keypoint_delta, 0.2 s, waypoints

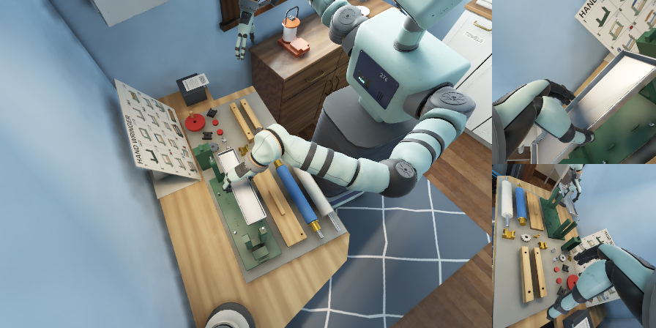R -29 559 761, -1 100 0, -43 0 -90, 81, tips 13 -10 103, 18 89 104, 3 90 105. L -58 647 266, -1 100 -1, 92 1 40, 55, tips 13 -4 104, 18 -72 105, 3 -72 105. Base. Camera 875, -5 89 45, 100 6 0

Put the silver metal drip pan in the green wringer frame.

R500500500500500501500500501t500500500i500500500m500500500 L484518486486500493512499504t501480498i499512499m500507499 B500500500
